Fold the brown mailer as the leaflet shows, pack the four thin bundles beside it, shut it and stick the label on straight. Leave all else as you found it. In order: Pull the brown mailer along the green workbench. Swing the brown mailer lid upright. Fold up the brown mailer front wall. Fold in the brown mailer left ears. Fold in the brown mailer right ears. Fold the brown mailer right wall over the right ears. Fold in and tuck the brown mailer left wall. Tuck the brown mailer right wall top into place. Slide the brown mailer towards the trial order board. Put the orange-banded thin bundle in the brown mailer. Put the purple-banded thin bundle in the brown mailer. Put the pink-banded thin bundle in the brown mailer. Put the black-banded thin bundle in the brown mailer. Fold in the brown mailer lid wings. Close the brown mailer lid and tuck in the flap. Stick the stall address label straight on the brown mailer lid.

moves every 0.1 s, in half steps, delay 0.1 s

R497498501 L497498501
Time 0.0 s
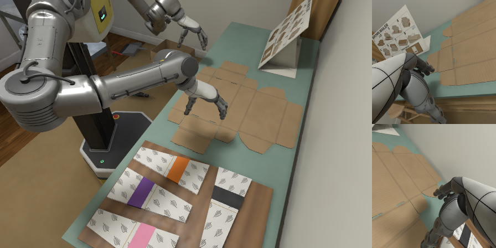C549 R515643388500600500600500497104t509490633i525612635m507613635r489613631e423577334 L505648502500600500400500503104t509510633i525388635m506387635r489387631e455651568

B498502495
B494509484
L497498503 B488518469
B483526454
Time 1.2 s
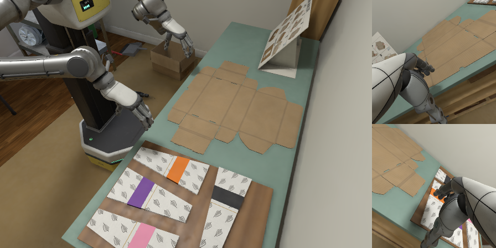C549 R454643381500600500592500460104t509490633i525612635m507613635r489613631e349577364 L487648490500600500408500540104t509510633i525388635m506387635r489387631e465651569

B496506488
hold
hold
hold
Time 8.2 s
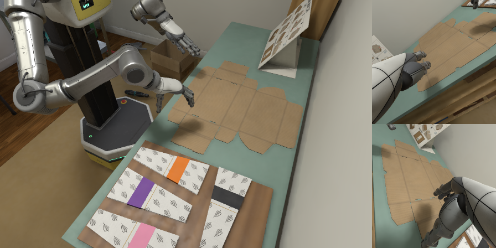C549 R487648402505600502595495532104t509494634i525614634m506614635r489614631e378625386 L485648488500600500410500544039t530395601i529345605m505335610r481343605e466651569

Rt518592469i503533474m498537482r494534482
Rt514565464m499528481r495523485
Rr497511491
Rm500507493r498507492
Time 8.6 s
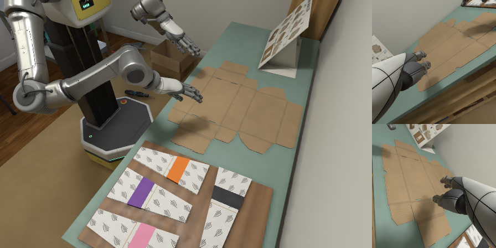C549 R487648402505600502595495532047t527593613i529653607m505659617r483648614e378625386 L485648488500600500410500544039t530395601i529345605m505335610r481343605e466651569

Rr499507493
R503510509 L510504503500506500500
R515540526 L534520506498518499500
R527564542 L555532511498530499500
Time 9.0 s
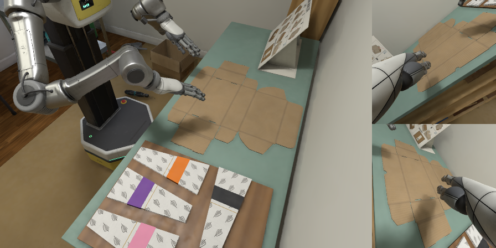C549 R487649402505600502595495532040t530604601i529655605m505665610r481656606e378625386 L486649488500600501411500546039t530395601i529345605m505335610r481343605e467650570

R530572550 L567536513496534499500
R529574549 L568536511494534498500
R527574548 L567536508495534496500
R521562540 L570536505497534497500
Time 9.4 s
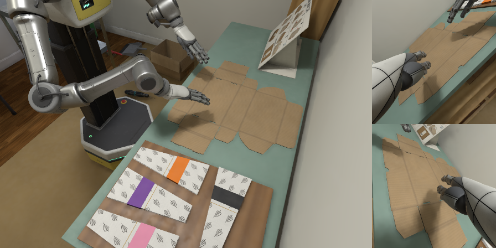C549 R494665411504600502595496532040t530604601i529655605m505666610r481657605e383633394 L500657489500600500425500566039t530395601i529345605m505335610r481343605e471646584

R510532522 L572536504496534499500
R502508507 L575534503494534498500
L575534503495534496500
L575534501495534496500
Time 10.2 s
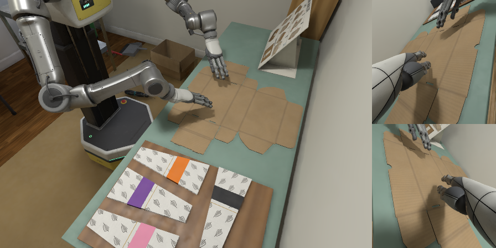C549 R497673417505600501595495532040t530604601i529655605m505666610r481657605e385637399 L532673489501600496467504594039t530395601i529345605m505335610r481343605e485630593

hold
L497498501498500499500
hold
hold
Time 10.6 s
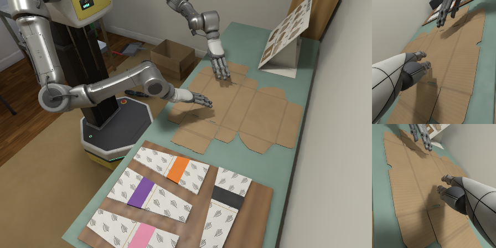C549 R497673417505600501595495532040t530604601i529655605m505666610r481657605e385637399 L533673489501600495468505595039t530395601i529345605m505335610r481343605e486630593

hold
hold
L496496501
hold
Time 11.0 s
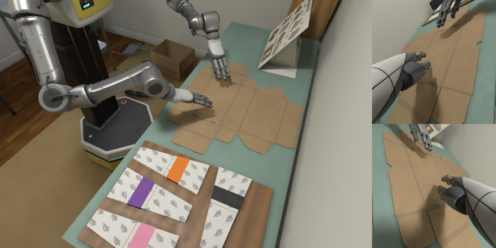C549 R497673417505600501595495532040t530604601i529655605m505666610r481657605e385637399 L533673489501600495468505595039t530395601i529345605m505335610r481343605e486630593

L497498501
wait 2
R499516502501502498500 L500516500
R501534503 L502532501501502498500
R502540501 L504538501
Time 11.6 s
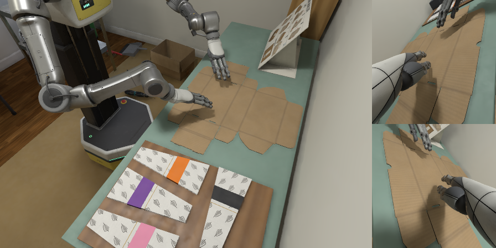C549 R497675417505600502595495531040t530604601i529655605m505666610r481657605e385638399 L533675489501600495468505595039t530395601i529345605m505335610r481343605e485630593

R501538503 L504538499
R499532502 L500532500
R497524501 L497524501
R497520501 L497520501
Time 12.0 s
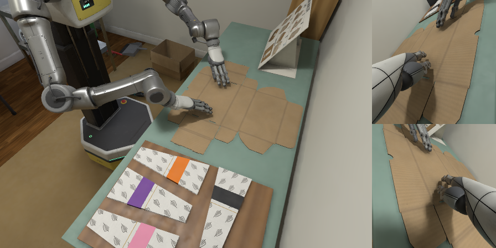C549 R498683417505600502595494531040t530604601i529655605m505666610r481657605e385641402 L534683489502600495469505595039t530395601i529345605m505335610r481343605e483633592

R497518501 L498518499
R497514501t500501500 L498512499
Rm500498503
Rt499498503m500497504 L500508500
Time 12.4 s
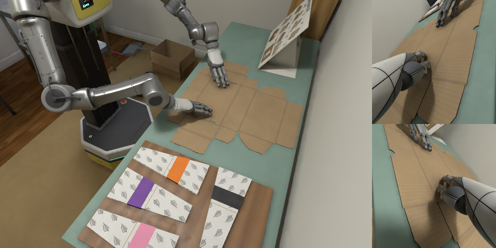C549 R497686417507600502595493531039t531607598i529655605m505668607r481657605e384642403 L534686489503600494469507595039t531394600i529345605m504333608r481343605e482634591

R499506502t500498502 L497506501t499502502m500502503
R489506507498500506500 L487506507t499503503m500503503
R475506513t499498503 L476504511t499503504m500504504
R462504520t499496505 L463504518t499503504m502504504r500504504
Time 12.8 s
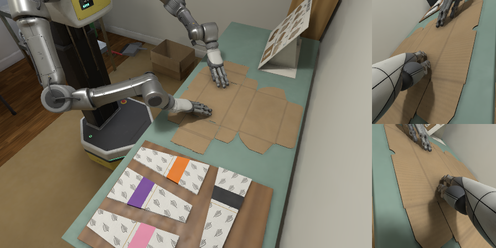C549 R497686417508600502595492531038t531607598i529655605m503668607r481657605e383642403 L533686489503600493469507595039t531393598i529345604m503332607r481343605e481635592

R455504522t499495506m502495506 L455504523m502504505r500501500
R451506522t499496504m503495506 L452504525t499504505m503504505r500502502
R450506524t499495506m503494507 L450506526t499504505r500499498
R448506525t498494507m503494507 L447506527t499505505m502505506
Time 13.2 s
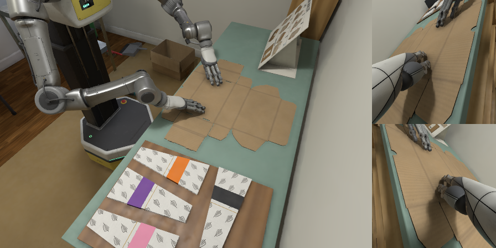C549 R490686421507600502595492531039t531607598i529655604m503668607r481657605e375645404 L526686493503600493469507595039t531394599i529345604m504333608r481344606e477637599

R445506527t499495506m503493507 L445506527m502505506
R443508528t498494507m503493507e458514512 L445506529t499505506
R443508528m503493507 L445506529t499503504m502506506
R443508526m503493508 L445506529t499504505m502506507
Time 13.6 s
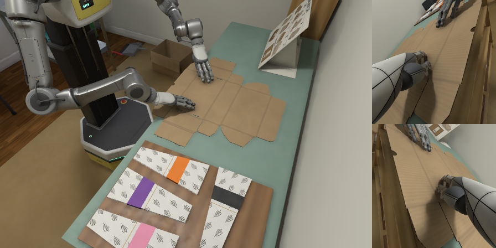C549 R478686427508600502595492530039t531606599i529655605m504667608r481657605e365648406 L514686499503600493469508595040t531395600i529345604m505333609r481344605e470639606

R446508525t498494507m503493508 L447508527t499505505
R451510522m502493508 L452508525t499505506
R455510522 L457506522t499504505
R459510518t498494507 L462506521
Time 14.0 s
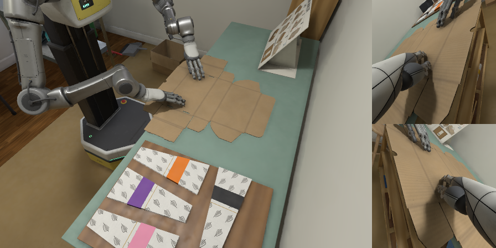C549 R467686432508600502595492530039t531605600i529655605m505666610r481657605e355649408 L503686504503600493469508595040t531395600i529345604m505333609r481344605e463641613

R465510516 L467508519t499505506
R478510510t498493508 L480508510
hold
L495508503t498506507
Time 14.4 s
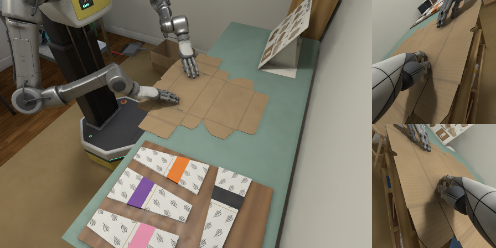C549 R461686436508600502595491530039t531606600i529655605m505666610r481657605e349650410 L497686507503600493469508595039t531395600i529345604m505334609r481344605e459642617

Rt498492508
R496504499 L495504503506502502500
R505482483498498506500m502492508 L491480503508508502500
R516458461499496504500t498493508 L484458503508516502500
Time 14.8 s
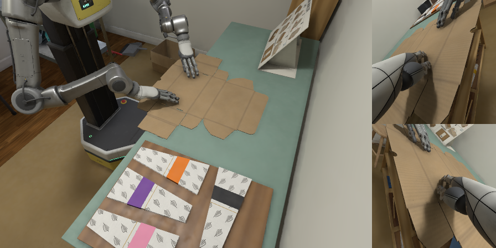C549 R461685435508600503595492531041t530603602i529655605m506665611r481657605e349650410 L497685508502600493469507595040t530396602i529345604m505334610r481344605e459642617

R524454438500492500500t500498502m500496504 L467456506508522502500t500501500m501503502
R523466421502488494500t501503497m498505496 L448472511508528502500t501496496m499497497
R521480408504486493500t501505495m498507493 L441500513508532502500t501496495m498496495
R521488402505486491500t501504496e511444445 L446522510506532502500t501497497m499496496
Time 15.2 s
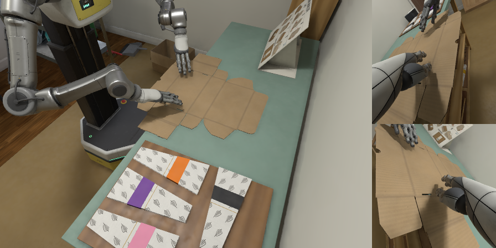C549 R466678421510599504592490537043t529600606i529655605m506662614r481657605e353641398 L489679510501600498487502599041t530398604i529345604m506337613r481344605e465635620

R525494401505486491500t501504496e516450455 L471522505506520502500
R529498402505484491500e529456463 L493514502506508502500m500499499
R536506406505486491500 L500510500508502501500t500499499
R543516411506486489500 L502510501508500501500
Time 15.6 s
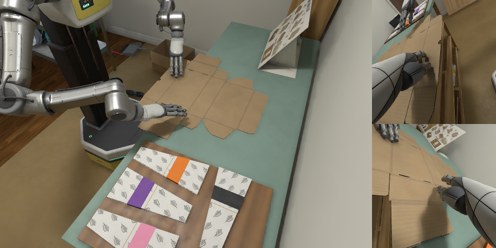C549 R473677399515598509586482547040t530604601i529655605m505665610r481657605e356630388 L483683511500600503499497600041t530396602i529345604m505334609r481344605e467633620

R550522415506486489500 L502512501508500501500
R553526418506486489500 L502512501508500501500m499502502
R553528420505486491500
R554528429505486491500 L500502500m498502503r500501502
